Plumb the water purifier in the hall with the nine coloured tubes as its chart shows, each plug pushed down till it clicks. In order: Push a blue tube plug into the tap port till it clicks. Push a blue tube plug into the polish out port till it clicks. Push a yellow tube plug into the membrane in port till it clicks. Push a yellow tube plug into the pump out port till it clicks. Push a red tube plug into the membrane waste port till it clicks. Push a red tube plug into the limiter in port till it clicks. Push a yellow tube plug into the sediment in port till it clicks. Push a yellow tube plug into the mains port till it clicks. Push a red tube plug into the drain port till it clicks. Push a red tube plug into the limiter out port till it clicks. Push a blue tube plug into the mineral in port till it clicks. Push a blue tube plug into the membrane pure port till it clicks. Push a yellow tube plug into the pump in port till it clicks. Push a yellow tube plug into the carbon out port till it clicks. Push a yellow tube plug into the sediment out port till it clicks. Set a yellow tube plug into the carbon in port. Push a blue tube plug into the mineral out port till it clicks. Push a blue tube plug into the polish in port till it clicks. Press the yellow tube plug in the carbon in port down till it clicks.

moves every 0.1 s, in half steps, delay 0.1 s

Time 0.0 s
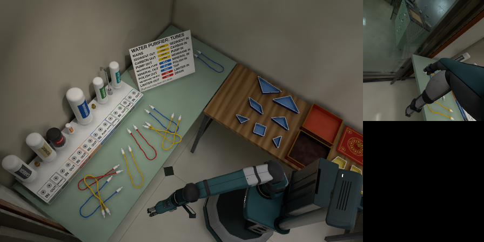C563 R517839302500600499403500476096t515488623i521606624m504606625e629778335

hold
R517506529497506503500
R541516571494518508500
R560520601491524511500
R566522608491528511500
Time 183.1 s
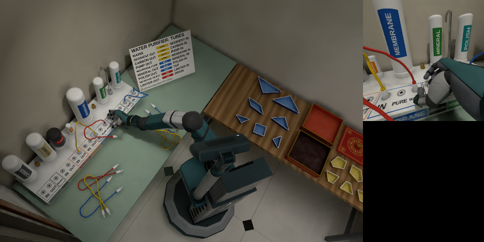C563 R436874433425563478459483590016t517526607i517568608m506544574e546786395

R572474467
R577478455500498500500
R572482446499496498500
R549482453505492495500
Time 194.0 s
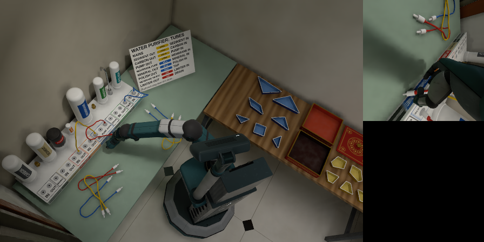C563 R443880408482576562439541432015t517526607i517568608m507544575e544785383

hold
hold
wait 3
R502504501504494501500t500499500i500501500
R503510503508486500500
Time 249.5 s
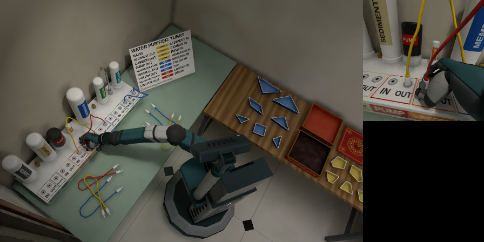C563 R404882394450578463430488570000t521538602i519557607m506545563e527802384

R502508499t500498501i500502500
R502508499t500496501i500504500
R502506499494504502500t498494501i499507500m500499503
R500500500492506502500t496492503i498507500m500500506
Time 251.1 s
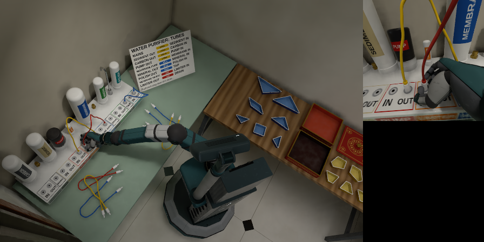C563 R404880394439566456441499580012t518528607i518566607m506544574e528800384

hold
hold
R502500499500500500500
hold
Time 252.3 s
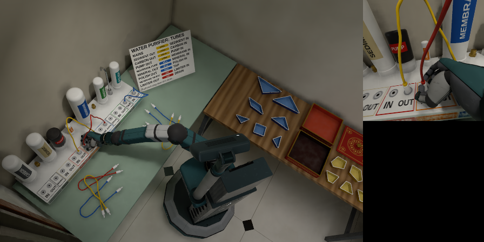C563 R404879394438564455442500581005t518531607i519558609m506544574e528800384

Rt502516491i503486490
Rm500500497
Rt502516492i503484491m500500497
Rm500500497
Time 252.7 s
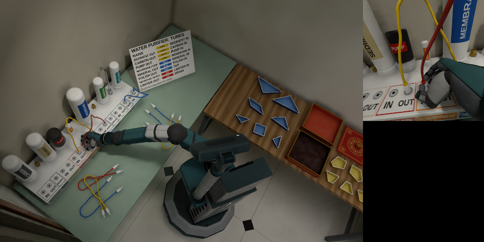C563 R404879394438564455442500581002t518534606i518558608m507544571e528800384

Ri504484490m500500497
Rt501514493i503485491m500500497
R499506498505496505500t502512494i503487492m500500497
R499514496510494507500t502514493i503486491m500500497
R501518496508496506500t501512494i503487492m500500497
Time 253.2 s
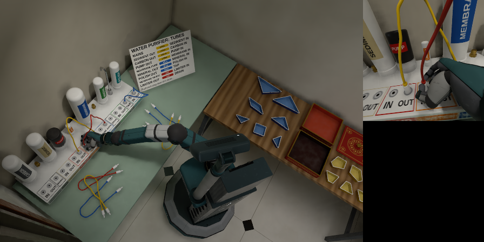C563 R404879394437564456441498581002t518534606i518558608m507544566e528800384

R503522497t500513494i503486492
R504524499t500514493i503484491m500501498
R502524499t500515493i504484490
R504524499t500515492
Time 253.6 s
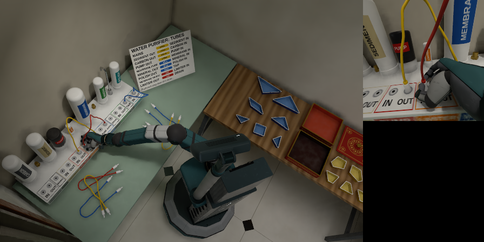C563 R404880394435563457440492580002t520534605i518558608m507544563e527801384

R503524497
R501524496
R499522496
R500522500
hold
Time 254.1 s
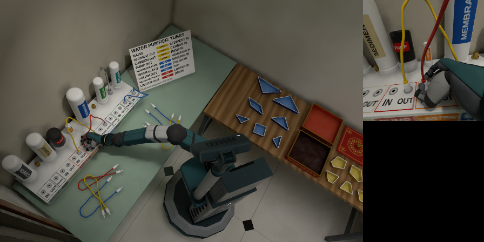C563 R404880394436563457440492579002t520535604i518558608m507545563e527801384

R503520503
hold
R504520501
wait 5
R504506501
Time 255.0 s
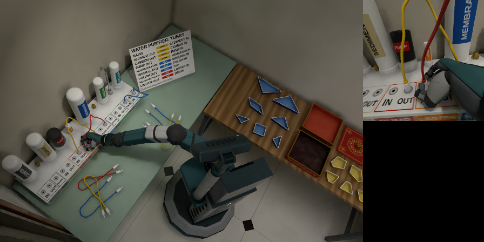C563 R404880394436563457440492579001t521535604i518558608m507545563e527801384

R504494501
R502492501
hold
hold
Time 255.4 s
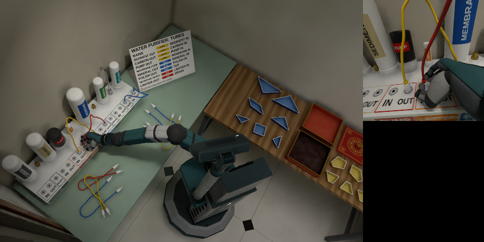C563 R404880394436564457440493580002t519535605i518558608m507545563e528800384

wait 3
Rt500508496i502491495
Rt501500500i500499500
Rt500498501i500502500
Rt500496500i499504499
Rt499491500i499509498m500499503
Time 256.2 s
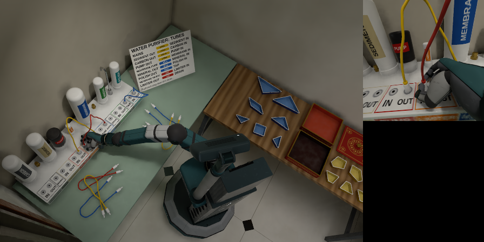C563 R404879394436564457440493580004t520533606i518560609m507545563e528800384

Rt498491501i499510499m500499507
Rt498495501i499506500m500498507
Ri500501500m500499507
R505496503t499501500m500500505
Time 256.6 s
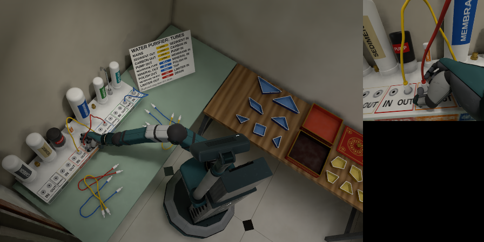C563 R404879394436564457440493580017t518525606i517569608m507543569e528800384

R511490509
R518484513500502500500
R520480513500502500500m500500501
R523476514500502500500
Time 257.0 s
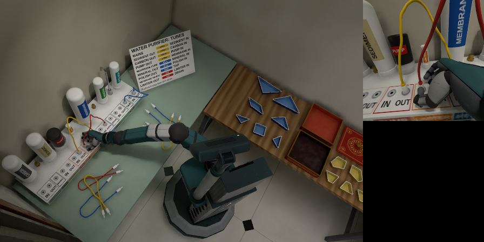C563 R406877396436564458441493580015t517526606i517568608m507543573e530798384

R527470513500502500500
R530468510500502500500m499501501
R532468501
R537476491
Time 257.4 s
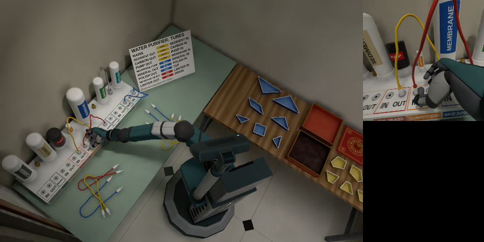C563 R412871398435564459442493581015t517526606i517568608m506544574e535792385

R542482480499498498500
R547486470499496498500
R552490462500494500500
R557492459500494500500
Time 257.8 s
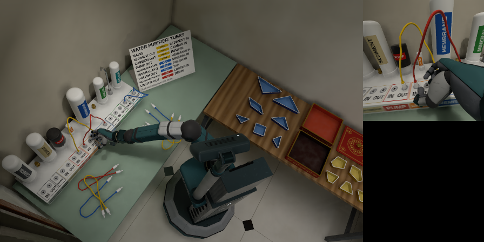C563 R422867394436564458441493580015t517526606i517568608m506544575e543786383

R557490459500494500500
R557484465501494498500
R554476476
R552468493505496495500
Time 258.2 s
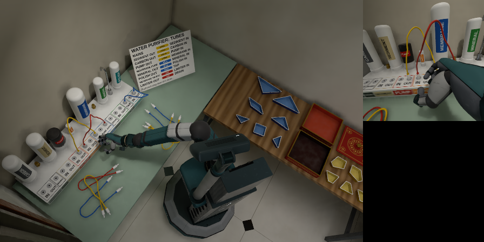C563 R434864386438565456438493578015t517526606i517568608m506544575e552779380

R552460508509496489500
R552466516513496486500
R555480518513496486500
R556490515511496487500
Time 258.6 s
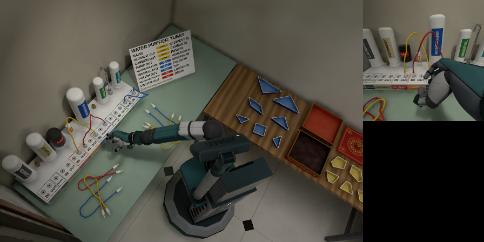C563 R446857388443572459435492576015t517526606i517568608m506544575e565774378

R559496516510496485500
R561496516512496484500
R561492516511496487500
R558486515511496487500
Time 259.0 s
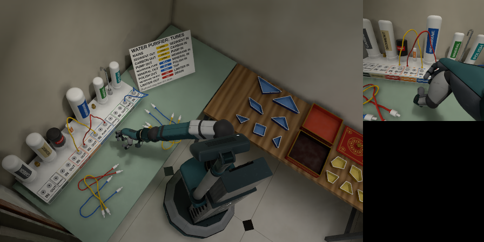C563 R460856392453581465432493573015t517526606i517568608m506544575e579770377

R558480515511496487500
R558478515510496485500
R557478517508496485500
R557480517508496485500
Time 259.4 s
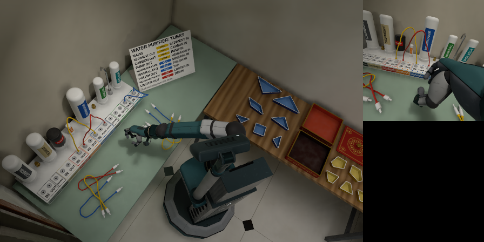C563 R472853395461587469430494571015t517526606i517568608m506544575e589769375

R556480515509496487500
R545482512507496490500
R523492508
hold
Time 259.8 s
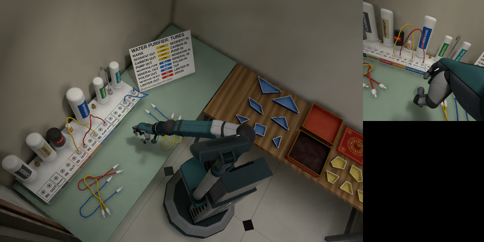C563 R482849398469591473428496569015t517526606i517568608m506544575e599769372

R498500501499500498500
R500500500
hold
hold
hold
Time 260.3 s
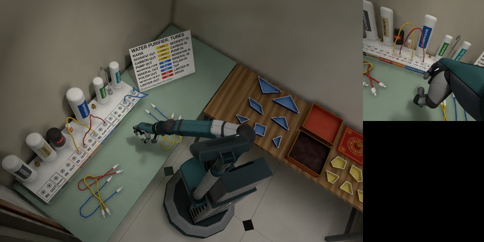C563 R482849398470591473428497569015t517526606i517568608m506544575e599769372

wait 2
B500500497
B500500490
B500500479
B500500467
R501500502 B500500456
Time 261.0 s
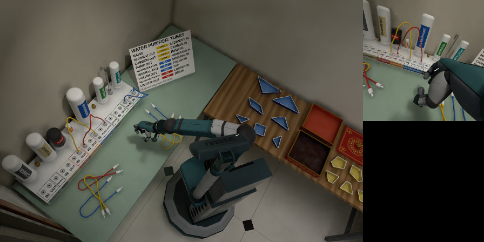C563 R483849401469591474430497571015t517526606i517568608m506544575e600769372

B500500447
B500500439
B500500432
R502498501 B500500427
